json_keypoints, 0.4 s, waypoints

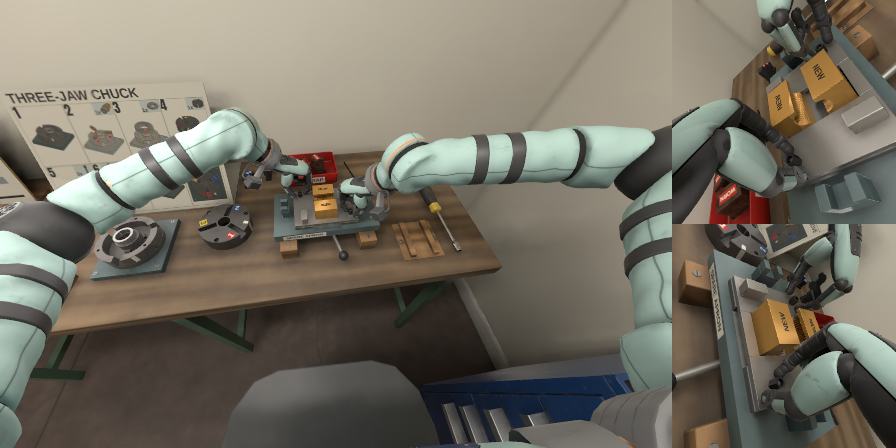R 485 -80 89, 0 -2 -100, 71 71 -1, 7, tips 13 26 104, 13 54 105, 6 37 56. L 553 39 91, 0 1 -100, -35 94 1, 9, tips 13 -25 104, 13 -54 106, 5 -38 56. Base. Camera 155 -8 491, 59 -7 -80, -9 -100 1
{"right": {"points": [485.5, -78.0, 209.3, 475.7, -89.6, 89.5, 494.7, -70.6, 89.2], "thumb": [12.5, 25.9, 103.8], "index": [13.4, 54.1, 105.1], "middle": [5.9, 36.7, 55.5]}, "left": {"points": [552.4, 37.0, 210.9, 547.7, 52.4, 91.1, 557.7, 25.1, 90.7], "thumb": [12.9, -24.6, 104.0], "index": [12.7, -54.4, 105.7], "middle": [5.3, -38.1, 55.6]}, "base": [0.0, 0.0, 0.000]}

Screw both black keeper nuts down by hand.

{"right": {"points": [486.9, -79.1, 210.1, 488.5, -94.3, 90.2, 487.1, -65.4, 90.0], "thumb": [12.4, 24.1, 104.8], "index": [13.3, 54.9, 104.9], "middle": [4.9, 36.4, 61.8]}, "left": {"points": [553.2, 38.6, 210.6, 539.4, 44.1, 90.7, 565.5, 33.4, 90.6], "thumb": [13.1, -24.1, 104.0], "index": [12.3, -53.6, 105.7], "middle": [5.4, -37.1, 61.6]}}
